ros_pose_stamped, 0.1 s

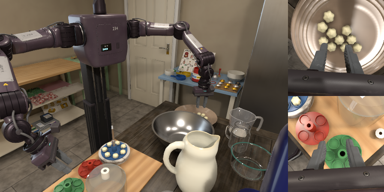R 489 -460 120, 24 48 -84, 89 -46 0, 35. L 556 327 90, 0 0 -100, -64 -76 0, 30. Base. Camera 1023 -602 618, -65 63 -43, 70 72 0
right_pose: {position: {x: 0.4890, y: -0.4595, z: 0.1202}, orientation: {x: -0.821, y: -0.498, z: -0.238, w: 0.147}}
right_gripper: {position: 0.0353}
left_pose: {position: {x: 0.5564, y: 0.3265, z: 0.0896}, orientation: {x: 0.939, y: -0.343, z: 0.000, w: 0.000}}
left_gripper: {position: 0.0301}
base: {forward: 0.0000, left: 0.0000, turn_left: 0.000}

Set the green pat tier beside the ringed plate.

right_pose: {position: {x: 0.4928, y: -0.4756, z: 0.0938}, orientation: {x: -0.832, y: -0.481, z: -0.239, w: 0.139}}
left_pose: {position: {x: 0.5566, y: 0.3266, z: 0.0896}, orientation: {x: 0.939, y: -0.343, z: 0.000, w: 0.000}}
base: {forward: 0.0001, left: 0.0000, turn_left: 0.000}
